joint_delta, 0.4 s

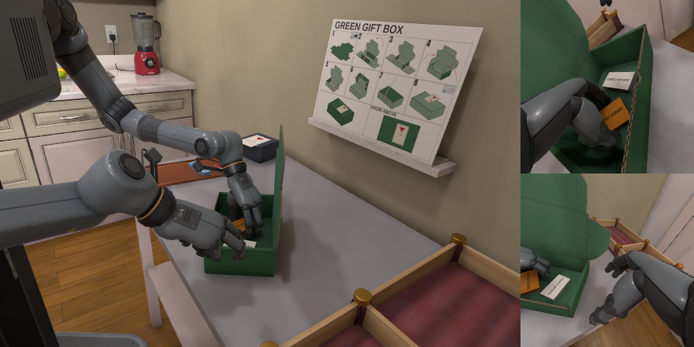R joints 30 69 -72 127 3 -49 114, 486 -121 136, 9 40 -91, 98 -21 0, 84, tips 17 -4 124, 28 97 124, 6 97 125, -13 40 67. L joints 12 24 -31 95 40 -57 -22, 535 108 20, 0 1 -100, -62 78 1, 61, tips 17 -8 123, 27 -85 125, 6 -85 125, -13 -40 66. Torso joints 759. Base. Camera 559 -601 529, 2 89 -45, 100 0 4

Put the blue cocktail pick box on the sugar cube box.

R500500500501500500500499t500500499i500499500m500500500r500500500 L502515512554502456527501t500500500i500499500m500500500r500500500
